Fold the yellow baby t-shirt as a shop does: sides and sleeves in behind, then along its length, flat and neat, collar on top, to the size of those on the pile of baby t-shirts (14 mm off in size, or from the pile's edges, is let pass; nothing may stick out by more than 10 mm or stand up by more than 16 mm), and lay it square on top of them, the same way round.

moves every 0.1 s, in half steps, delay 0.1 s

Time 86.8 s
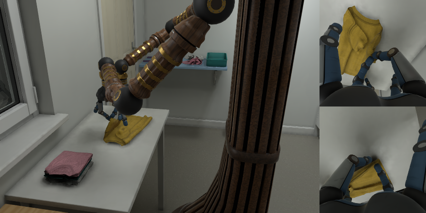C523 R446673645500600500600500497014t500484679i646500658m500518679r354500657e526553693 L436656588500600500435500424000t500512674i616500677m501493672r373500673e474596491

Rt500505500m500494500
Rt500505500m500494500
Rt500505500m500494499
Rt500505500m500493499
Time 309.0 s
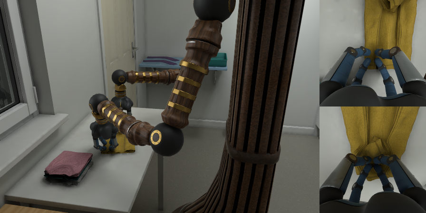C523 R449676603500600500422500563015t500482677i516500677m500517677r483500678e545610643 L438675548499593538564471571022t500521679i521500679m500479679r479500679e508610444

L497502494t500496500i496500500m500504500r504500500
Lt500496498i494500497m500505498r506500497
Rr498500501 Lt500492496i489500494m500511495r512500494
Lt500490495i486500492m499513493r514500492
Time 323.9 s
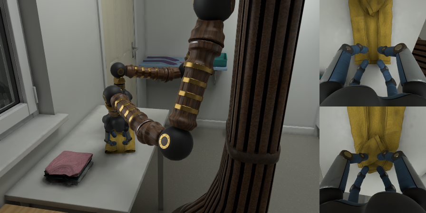C523 R448666603501600500422501563044t500468679i532500679m500532679r468500679e543609644 L453666548498593537564473572047t500533679i533500679m500467679r467500679e515610438

R481496497501500494500 L525492502495498505500
R479494495501500492500 L529494504493498507500
R479494495501500492500 L529494506491498507500
R477494493501500494500 L529494506489498508500
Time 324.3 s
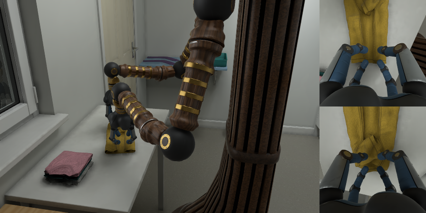C523 R444666602507600501422505563046t500467679i533500679m500533679r467500679e535607644 L458665549493594532564479574047t500533679i533500679m500467679r467500679e516610437

R478494491501500492500 L530492510489500510500
R480494489501500492500 L528494514491498509500
R480494487501500492500 L525496516489498510500
R481496483500500490500 L521496519490498512500
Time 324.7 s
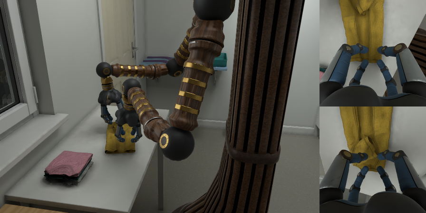C523 R439665600514599502423510563046t500467679i533500679m500533679r467500679e525603643 L463664551486596525564489576047t500533679i533500679m500467679r467500679e516611439

R485496480500500490500 L519496521490498512500
R488498477500500490500 L518496524490498512500
R490498477500500490500 L514496528490498512500
R494498473500500490500e455478487 L509498531488498512500
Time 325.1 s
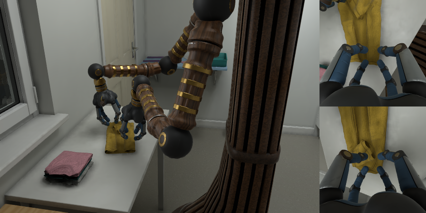C523 R436664596522597502424516563046t500467679i533500679m500533679r467500679e515600641 L467663556478596517563501577047t500533679i533500679m500467679r467500679e515613445

R495498470502500490500 L505500534487498510500
R497500470502500490500e458476488 L503502534489496510500
R503502469500500490500e459472494 L500502536490496512500
R503500469501500492500e459470498 L498502537490498512500
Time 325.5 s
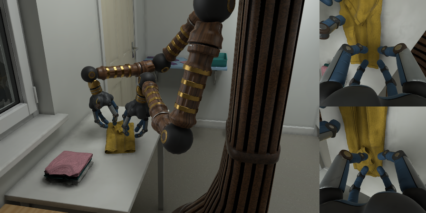C523 R435665589530595504425521563046t500467679i533500679m500533679r467500679e506595638 L467664563470595508561512578047t500533679i533500679m500467679r467500679e517617458

R505500469501502492500e461470496 L496502537492500511500
R509502466499502492500e463472494 L492504538494498511500
R509502468499500492500e465472493 L489504536493498509500
R509502476499500494500e472480490 L492502529493500509500
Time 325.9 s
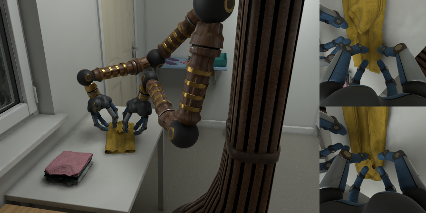C523 R436665582537593504427526564046t500467679i533500679m500533679r467500679e498589637 L465665571464593501559522578047t500533679i533500679m500467679r467500679e524620472

R507500481499500496500e480488489 L495502521e561508557
R507500483499500496500e484492488 L495500517497498507500
R507500483501500496500e484490488 L492502515497498507500
R507500481501500496500e482488489 L493504519497500507500e598488586
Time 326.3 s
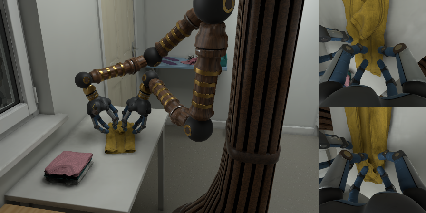C523 R437666578540591505428528564046t500467679i533500679m500533679r467500679e494586635 L463665576461592497557527577047t500533679i533500679m500467679r467500679e540622487

R506500485499500496500e487490492 L492502515497500507500e574488572
hold
L498496500
hold
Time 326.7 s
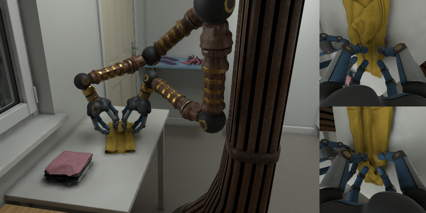C523 R438666576542591504429530564046t500467679i533500679m500533679r467500679e491584634 L462666579458591495557530577047t500533679i533500679m500467679r467500679e555620501

hold
hold
hold
R501498496
R501498496
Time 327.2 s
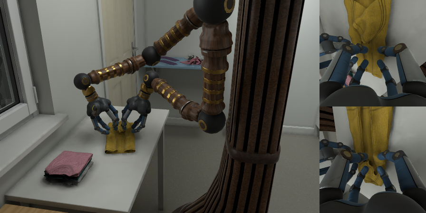C523 R438666576542591504429530564046t500467679i533500679m500533679r467500679e491584634 L462666579458591496557530577047t500533679i533500679m500467679r467500679e554620500

hold
hold
R498506498 L505508495
R495514497500502502500 L507516495
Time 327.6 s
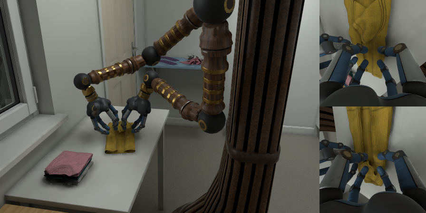C523 R438666576542591504429530564046t500467679i533500679m500533679r467500679e491584634 L462666579458591496556530577047t500533679i533500679m500467679r467500679e554620500

R495520497 L505520495
R500522498 L503522495
R502522500 L504522497
R502520500 L504520497
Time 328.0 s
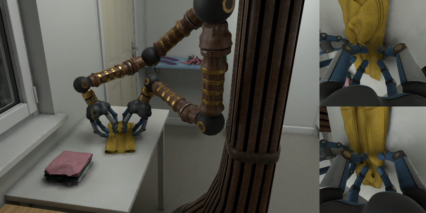C523 R437671576542591504429530564046t500467679i533500679m500533679r467500679e491585632 L462671578458590496556530577047t500533679i533500679m500467679r467500679e553621497

R502516498 L504516497
R502512498 L502514498
R502510498 L502510498e494500499
R502506498 L502506498
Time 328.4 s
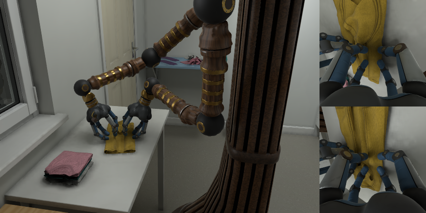C523 R437674576542591504429530564046t500467679i533500679m500533679r467500679e491586631 L463675578458591496556530577047t500533679i533500679m500467679r467500679e552621497

hold
R504502499
Ri501501501m501502501 Lt500501501
hold
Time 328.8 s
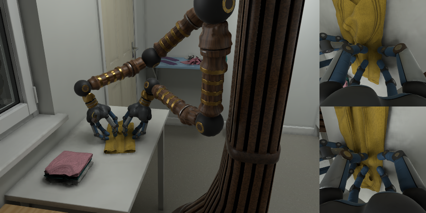C523 R437675576541591504429529564045t500467679i532499678m500532678r467500679e491586630 L463675578458591496557530577046t500532678i533500679m500467679r467500678e551621496

Rm500503501
Ri502501501 Lt500502501
Lr499501501
Rm501504501 L502502498500500500500
Ri503502501
Rm501504502
Lt500503501r498501501e489502494
R502502498 Le478502487
Ri503501501 Le476502488
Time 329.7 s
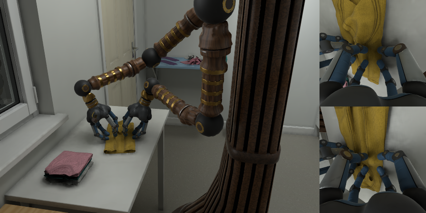C523 R437675576541591504429529564046t500467679i533500679m500533678r467500679e491586630 L463675578458591496557530577046t500532679i533500679m500467679r467500679e550621495

Rm501504502 L501500496
R502492500 L502492498t500503501e491502497
R504480499m501505502 L502480498r498501501e501500506
R504470497i503501501 L501470494t500501500r499500500e505498507
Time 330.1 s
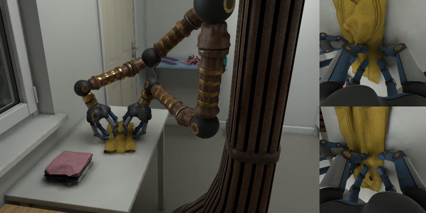C523 R437674576541591504429529564047t500467679i533500679m500533679r467500679e491586631 L463674578458591496557530577048t500534679i533500679m500467679r467500679e546622493

R503468493i500499500m500499500 L505468491t500499500r500499500e496498499
R503476479i498499500m500497499 L503476479t500498499r501499499
R505486465i498499499 L503488465e423502435
R505502467 L501504467
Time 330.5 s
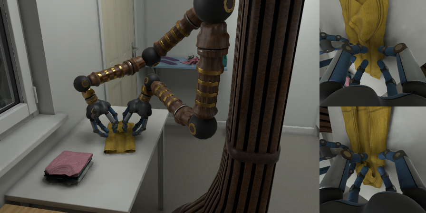C523 R437668574541591504429529564048t500467679i535500679m501535680r467500679e491585631 L463668577458591496557530577048t500534679i533500679m500467679r466500679e542622489

R503518481 L501520478
R503524495 L503524491
R502524502e493498491 L504524497
R502520500 L504522499
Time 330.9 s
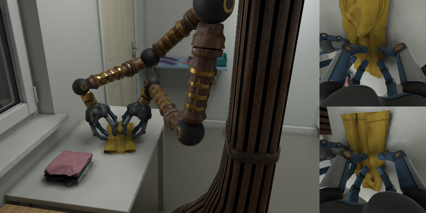C523 R438671570542591504429529564047t500467679i533500679m501534679r467500679e490586628 L463671572458590496556530577047t500533678i533500679m500467679r467500679e530621479

R502514500 L502516500
R502510498 L502508498
Rm500501500 L502504498
Ri501500501 Lt500501501r499501501
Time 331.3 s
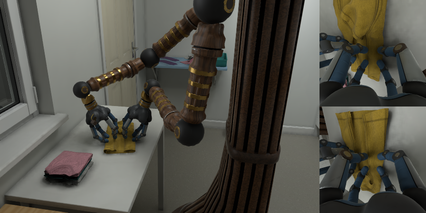C523 R438675570542591504429529564045t500467679i533500678m500532678r467500679e490586627 L463675572458591496557530577046t500532678i533500679m500467679r468499678e530621478

hold
R504492499 L500494498
R504480499m501503501 L500482498t500502501r498502501
R503470495i502501501 L503472493t500502501
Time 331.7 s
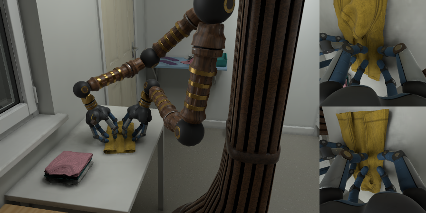C523 R438674570541591504429529564046t500467679i533500679m500533678r467500679e490586627 L463674572458591496557530577047t500533679i533500679m500467679r467500679e530621479

R504464487i501501500m500501500 L504466487t500501500
R505466469m500499500 L503470467t500499500r500499500
R506476448m500499500 L506478448t500499500
R508490436e478490461 L506492434
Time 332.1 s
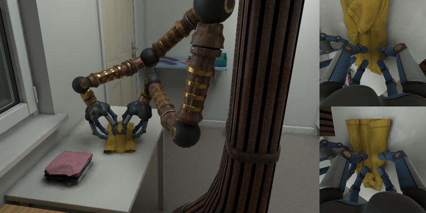C523 R438667565541591504429529564047t500467679i534500679m500534679r467500679e489585628 L463668568458590496557530577047t500533679i533500679m500467679r466500679e526621474

R508502434i499500500 L506504432
R507514450 L506514448
R506526471 L506522471
R502528490 L504526487
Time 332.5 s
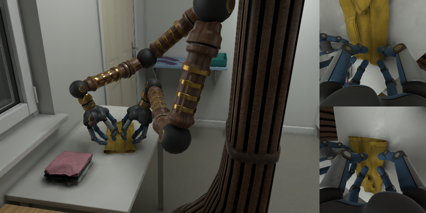C523 R439669553542591505429529564046t500467679i533500679m500533679r467500679e486584619 L464669556457590496557530577047t500533679i533500679m500467679r466500679e516616458

R502526500 L504526497
R502522502 L502520500
R504516501 L502516500
R502508500 L502510500
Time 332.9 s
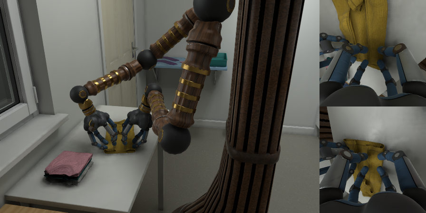C523 R439674552542591504429530564046t500467679i533500679m500533679r467500679e486585616 L465674555458591496557530577047t500533679i533500679m500467679r466500679e515616456

R502504500 L502504500t500501500
Ri502500501 Lr499501500
Rm501502501 Lt500502501r499502501
R502494502i503500501 L500494500t500503501r498502501
R504482501 L500482498
